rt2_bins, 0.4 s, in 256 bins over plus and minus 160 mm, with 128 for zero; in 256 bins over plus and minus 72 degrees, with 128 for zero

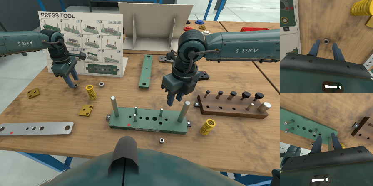R 394 -157 952, 0 0 -100, 44 -90 0, 32. L 596 270 891, 0 0 -100, -98 18 0, 42. Base. Head -5 48. Camera 108 -7 1321, 67 -6 -74, -9 -100 0

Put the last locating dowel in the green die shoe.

0 141 68 131 129 128 100 180 128 128 128 128 128 128 158 128 128 128 128 128
